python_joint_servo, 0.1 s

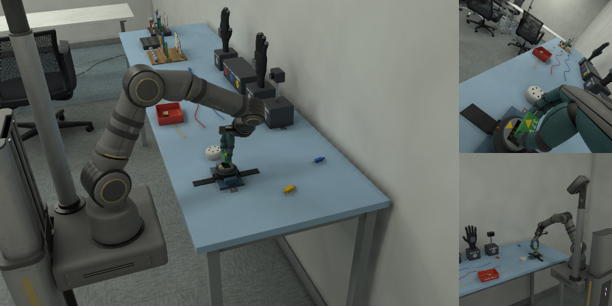R joints -17 24 -13 98 45 74 -98, 424 152 91, -23 0 -97, 3 100 0, 31, tips 13 16 104, 18 60 105, 4 60 105. Torso joints 513. Base. Camera 96 -962 795, 25 82 -52, 95 -31 -4
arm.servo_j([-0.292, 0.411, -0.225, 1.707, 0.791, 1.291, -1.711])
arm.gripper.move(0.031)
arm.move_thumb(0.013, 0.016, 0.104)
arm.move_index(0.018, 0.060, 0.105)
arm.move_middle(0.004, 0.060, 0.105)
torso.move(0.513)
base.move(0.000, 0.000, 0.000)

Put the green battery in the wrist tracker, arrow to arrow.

arm.servo_j([-0.291, 0.441, -0.221, 1.707, 0.792, 1.298, -1.737])
arm.gripper.move(0.017)
arm.move_thumb(0.014, 0.031, 0.101)
arm.move_index(0.018, 0.050, 0.103)
arm.move_middle(0.004, 0.056, 0.104)
